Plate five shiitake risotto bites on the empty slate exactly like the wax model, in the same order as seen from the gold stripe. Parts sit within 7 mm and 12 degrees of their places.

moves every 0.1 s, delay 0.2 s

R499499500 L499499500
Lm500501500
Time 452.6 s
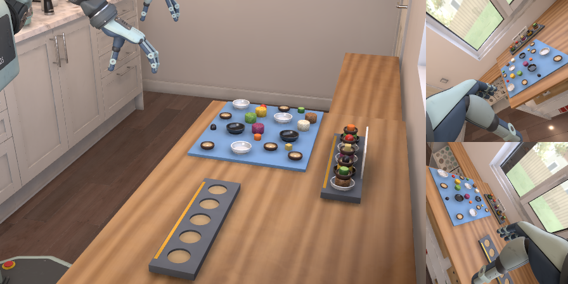C525 R454588532499600500600501502081t513490603i518589604m503590605r489590602e377532490 L459581635501600501400501498081t513510603i518411604m503411605r489410602e376520670

Li498500500m500516499r500509501
L498500501i496500500m500537488r500536496
Li496500500m501547468r502553473
Li497500500m502535463r502543457
L499499500m501515474r502520463
hold
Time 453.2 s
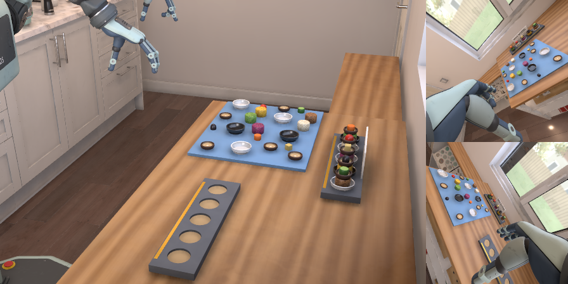C525 R454588531499600500600501502081t513490603i518589604m503590605r489590602e377532490 L459581635501600501400501498065t513510603i514411604m504456584r490457587e376520670

Lm500501495r500501494
Lm500500496r500500496
Lr500499496 B502500497
B506498488
B511497476
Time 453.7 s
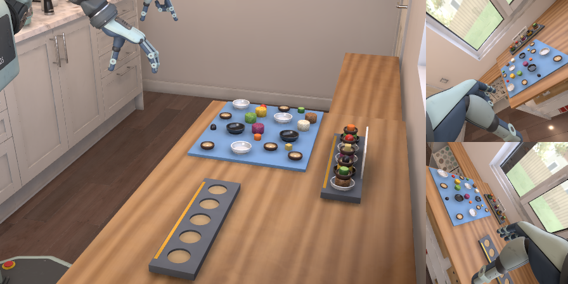C525 R454588531499600500600501502081t513490603i518589604m503590605r489590602e377532490 L459581635501600501400501498061t513511603i513411604m505464564r491467558e376520670

B517495465
B522493454
B526491445
B530490437
B533489431
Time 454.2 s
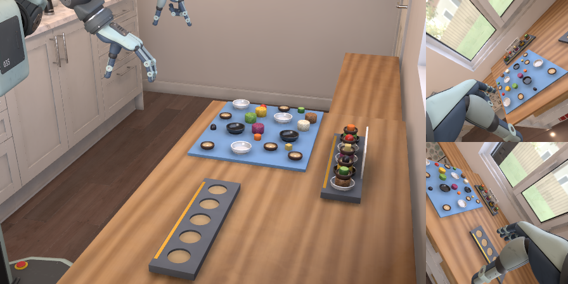C525 R455588514499600500599501489081t513490603i518589604m503590605r489590602e374532483 L472581615501600500401501510061t513511603i513411604m505463563r491466555e391521662

B535489426
B536488423
B536487423
B535487424
B534488427
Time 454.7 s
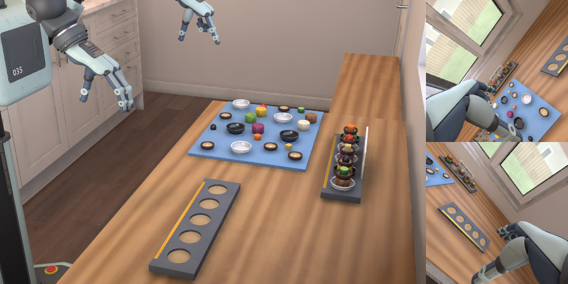C525 R449588478499600500594501465081t513490603i518589604m503590605r489590602e362532467 L491581573501600500406501534061t513511603i513411604m505463563r491466555e426520635

R497499501 B532490432
B529491439
B526492446
B521493456
B515495467
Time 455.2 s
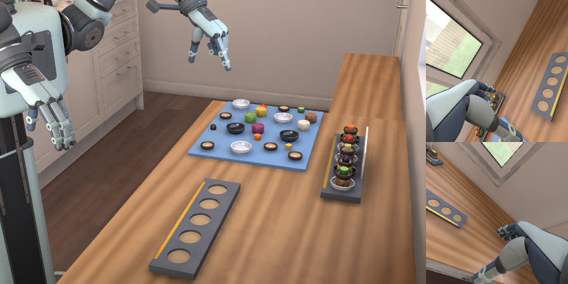C525 R433588442499600501581501442081t513490603i518589604m503590605r489590602e346532455 L498581522501600500419501558061t513511603i513411604m505463563r491466555e452520600

B510497479
B505499490
hold
hold
hold
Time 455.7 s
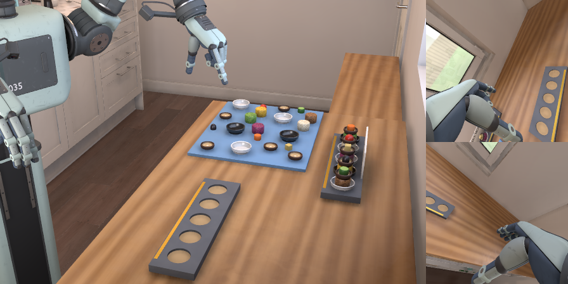C525 R423588428499600501574501433081t513490603i518589604m503590605r489590602e338532451 L497581501501600500425501567061t513511603i513411604m505463563r491466555e460520584

hold
hold
hold
hold
hold
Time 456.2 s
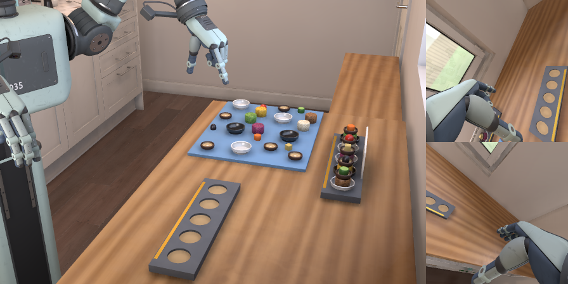C525 R424588429499600501574501433081t513490603i518589604m503590605r489590602e339532451 L498581501501600500425501567061t513511603i513411604m505463563r491466555e461520584

L501504507t500497501i500502501
L503511512500499500500t500495501i500504501
L506517518
L508522523500499500500t500496501i500505501
L510528530500498500500t500496501
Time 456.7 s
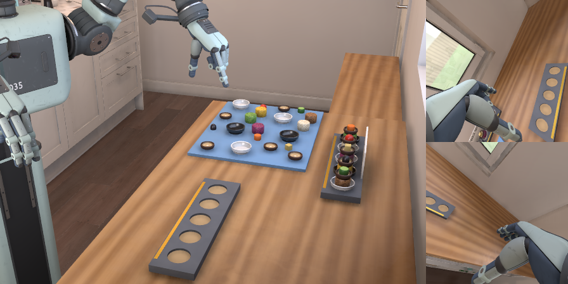C525 R424588429499600501574501433081t513490603i518589604m503590605r489590602e339532451 L498584504501600500425501566055t513507604i513415605m505463563r491466555e462521585

L511533535t500488502i500508501m500500498r500500499
L512535537500499500500t500499500i500496499m501500500r501500500
L512536537500498500500t500497500i500497499m501500500
L511536536t500490501i500506501m500500498r500500498
L511536536500499500500t500479500i500518500
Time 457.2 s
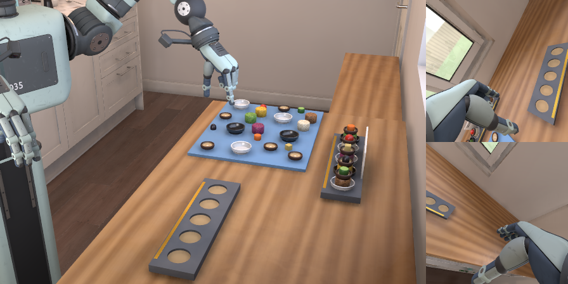C525 R424588429499600501574501433081t513490603i518589604m503590605r489590602e339532451 L505601521501600500423501564044t513500606i513424607m505463562r492466555e468528599

L512535535500499500500t500506499i500492498m500500501r500500501e512531530
L512535536500498500500t500507499i500488498m500500502r500500502
L512536537500498500500t500499498i499497497
L511534535500498499500t500495499i499502498
L511531533t500499499i500500498
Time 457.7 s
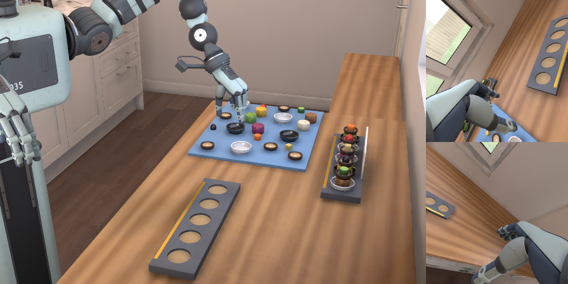C525 R424588429499600501574501433081t513490603i518589604m503590605r489590602e339532451 L512621541500600500421500562039t513496606i513426608m505463562r492466555e474544615

L510528530500499500500t499507500i500493499
L508524525500498500500t499510499i500491499e496544525
R499500500 L506520521t500510500i500491500e495551522
L504515517i500494500e495547516
L503510513500499500500
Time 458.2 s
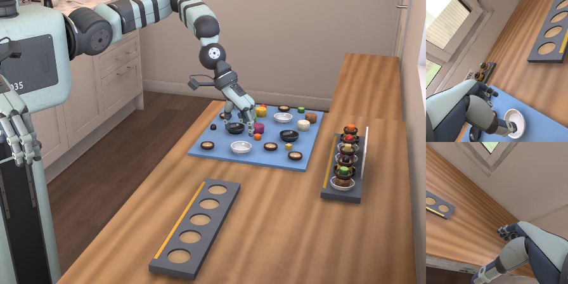C525 R424588429499600500574501433081t513490603i518589604m503590605r489590602e339532451 L517637557501600500420501559043t512498605i512423605m505463562r492466555e473565631

L501506509
L500502506
L499500503e499502502
hold
hold
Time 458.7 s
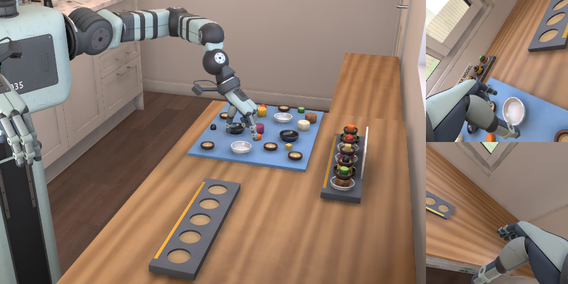C525 R424588429499600500574501433081t513490603i518589604m503590605r489590602e339532451 L519642562500600500419500559050t513503605i512418606m505463562r492466555e470585637

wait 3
L498498501
hold
L498498501
hold
hold
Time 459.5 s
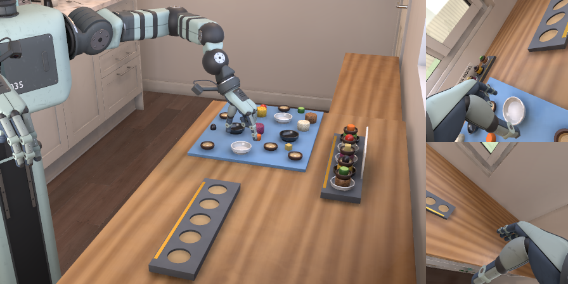C525 R424588429499600500574501433081t513490603i518589604m503590605r489590602e339532451 L519642562500600500419500559050t513503605i512418606m505463562r492466555e470584637

hold
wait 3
L499504501t500498500i500502500
L499509500t500499500
L499514500t500494501i500506501m500500498r500500498
L499516500t500499500i500501500m500500501r500500501
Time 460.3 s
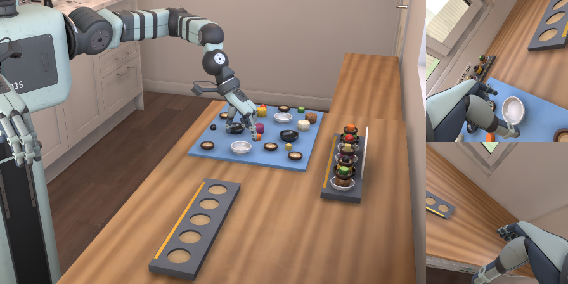C525 R424588429499600500574501433081t513490603i518589604m503590605r489590602e339532451 L519643562500600500419500559048t513502605i512420606m505463562r492466555e470585637

L499514501m500500501r500500501
L498509501t500498500i500503500m500500499r500500499
L498505501t500500499i500500499m500500499r499500500
L498503501t500498499i500502499m500500501r500500501
Lt500498499i500503499m500500501r500500501
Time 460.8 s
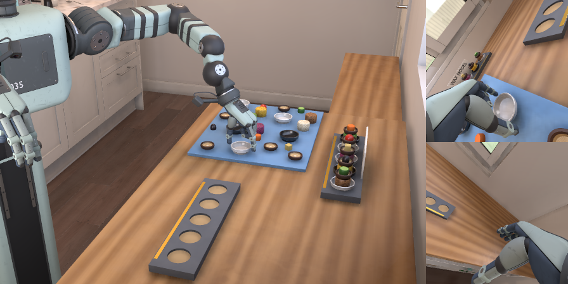C525 R424588429499600500574501433081t513490603i518589604m503590605r489590602e339532451 L519650562500600500419500559044t513499605i512424606m505463562r492466555e471582637

Lt500496500i500505500
Lt500495500i500507500
Lt500495500i500506500
Lt500496500i500506500
Lt500499500i500503500
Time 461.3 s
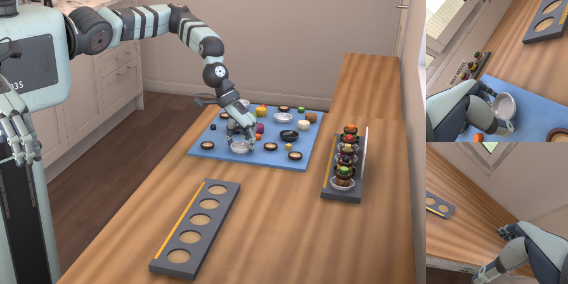C525 R424588429499600500574501433081t513490603i518589604m503590605r489590602e339532451 L519651562500600500419500559036t513495604i512430605m505463562r492466556e471582637

Lt500494500i501507500m500500498r500500498
Lt500493500i501507500m500500497
L499497501t500491500i501508500r500500497
L499491501m500500497
L498484499r500500498
L495480492500501499500m500500497r500500498e507480494
L492478482500502499500e513462484
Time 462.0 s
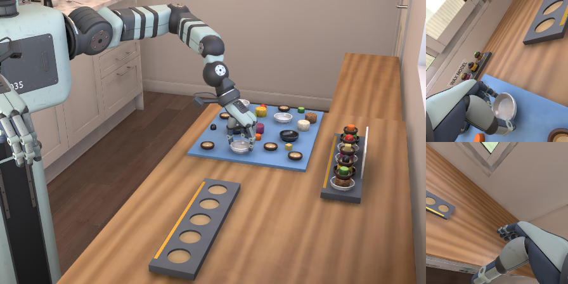C525 R424588429499600500574501433081t513490603i518589604m503590605r489590602e339532451 L519650562500600500419500559034t513494604i513432605m505463559r492466553e470583637

L488482467500504500500t501492500m500500497r500500498e519449469
L484489454500506501500e523443451
L483496448500506500500e522455442
L483498448500506500500i500508499r500499499
L482499449500506500500
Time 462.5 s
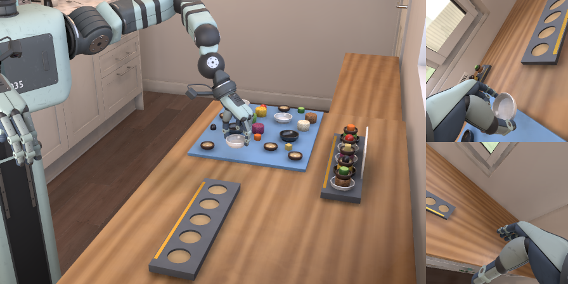C525 R424588429499600500574501433081t513490603i518589604m503590605r489590602e339532451 L515641548501600500423501563034t513494605i513432606m505463555r492466550e478562624

L483499450499506500500
L483499449499506500500
L483498449500506500500r500499499
L483499449500506500500
L484499449499505500500
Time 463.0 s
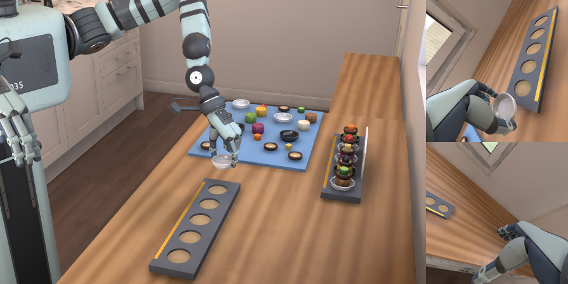C525 R424588429499600500574501433081t513490603i518589604m503590605r489590602e339532451 L507641522501600500429501571034t513494605i512432605m505463555r492465549e484551594

L484499450499506500500e495505454
L483499450500506500500e493507456
L483499450500506500500
L484499450499506499500
L484499449499506499500
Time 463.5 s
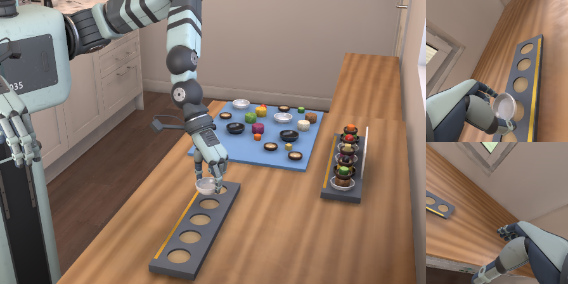C525 R424588429499600500574501433081t513490603i518589604m503590605r489590602e339532451 L499641494500600500438500578034t513494605i512432605m505463555r491464548e482551567

L484499450500506500500
L485500454500506500500
L487500459499505500500
L489500466499505500500
L491501472499506499500
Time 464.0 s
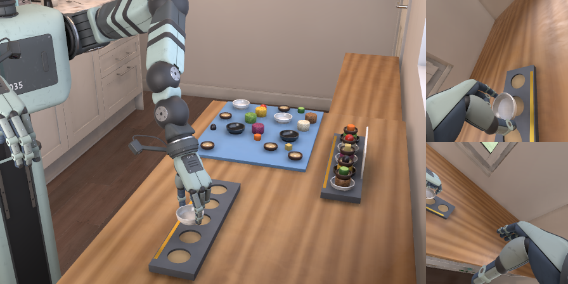C525 R424588429499600500574501433081t513490603i518589604m503590605r489590602e339531451 L489641463500600500448500585034t513494605i512432605m505463555r491464548e473556544

L493502480499505499500
L495502486500503500500
L497502491
L498501496499501500500
L499500499
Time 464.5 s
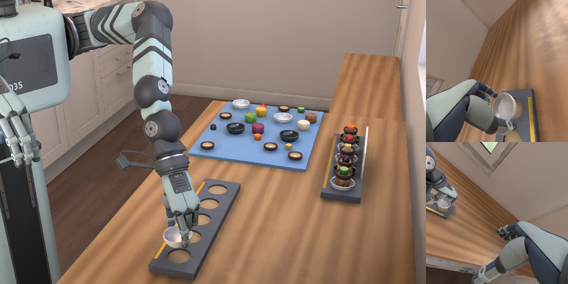C525 R424588429499600501574501433081t513490603i518589604m503590605r489590602e339531451 L485642448501600500455500589034t513494605i512432605m505463555r491464548e465562533

hold
hold
hold
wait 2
L501500503
hold
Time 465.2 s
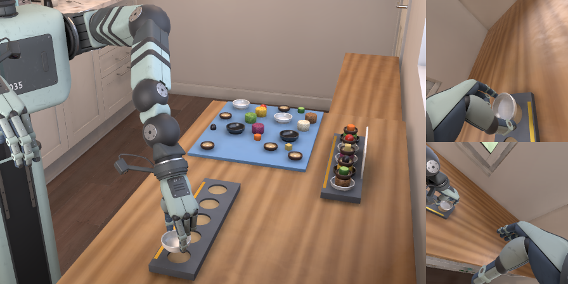C525 R424588429499600501574501433081t513490603i518589604m503590605r489590602e339531451 L484642446501600499456501590034t513494605i512432605m505463555r491464548e464563532

hold
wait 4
L501502502
L502506502
L502511502
L501512502t499492500
